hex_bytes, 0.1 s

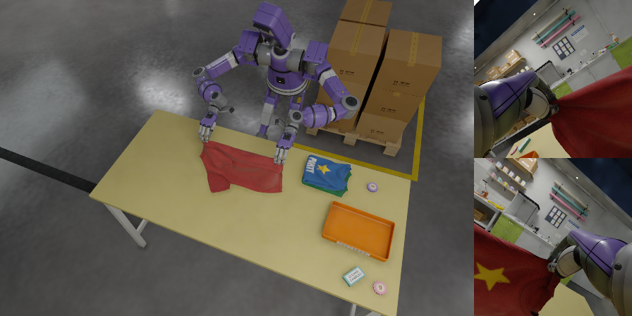R -215 1179 997, -23 80 -55, -31 -60 -74, 0, tips 16 44 122, 22 59 126, 4 58 126, -13 51 122. L 131 1179 851, -23 80 -55, 31 60 74, 1, tips 17 -44 122, 22 -60 126, 4 -60 125, -13 -54 122. Base. Camera 1432, -4 80 60, 100 5 0

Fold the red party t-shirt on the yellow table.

7F776E81A822803802FFF8008008008008008008008008008008008008078A181A7E780D7F7FFF800800800800800800800800800800800800800800800
